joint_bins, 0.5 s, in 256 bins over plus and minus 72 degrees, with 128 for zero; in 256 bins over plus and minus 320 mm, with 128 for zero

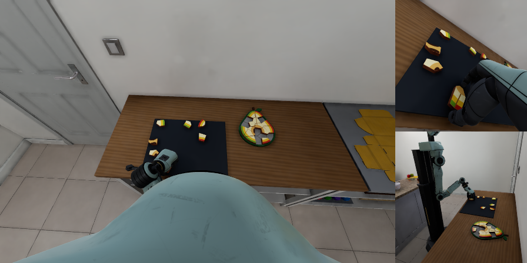R joints -48 -13 132 -34 -100 54, 379 178 878, 0 0 -100, 95 -31 0, 45, tips 19 12 149, 20 100 150, 8 52 89, -13 48 80. Torso joints 665. Base. Camera 100 5 1632, 55 4 -83, 7 -100 0

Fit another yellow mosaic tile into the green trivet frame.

128 128 128 128 128 128 75 128 131 128 128 125 128 128 128 128 128 128 128 128 128 128 128
